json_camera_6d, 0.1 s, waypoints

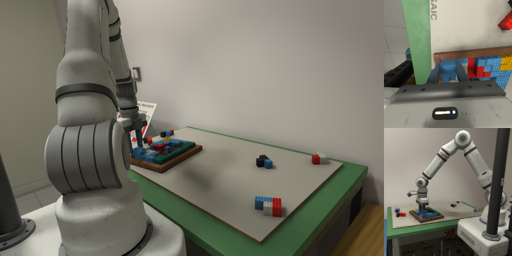R -212 73 911, 9 96 28, 61 -27 74, 37. Base. Camera 363, -8 -96 -27
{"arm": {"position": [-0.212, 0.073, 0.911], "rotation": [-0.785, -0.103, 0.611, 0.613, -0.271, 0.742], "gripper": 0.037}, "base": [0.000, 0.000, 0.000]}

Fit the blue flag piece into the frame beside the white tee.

{"arm": {"position": [-0.211, 0.081, 0.913], "rotation": [-0.794, -0.105, 0.599, 0.603, -0.272, 0.750], "gripper": 0.027}, "base": [0.000, 0.000, 0.000]}
